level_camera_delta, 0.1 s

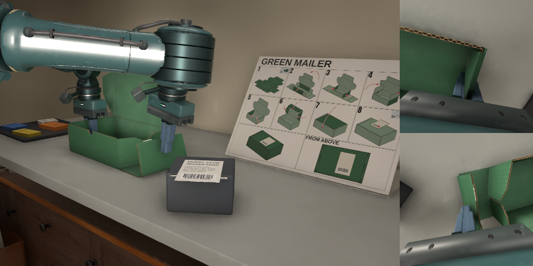R -79 239 867, -13 99 11, -73 -17 66, 0. L -319 275 1084, 0 100 0, -73 0 69, 8. Base. Camera 1159, 0 23 97, 100 0 0

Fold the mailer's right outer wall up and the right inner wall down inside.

R517524485494500494500 L501503498498500499496
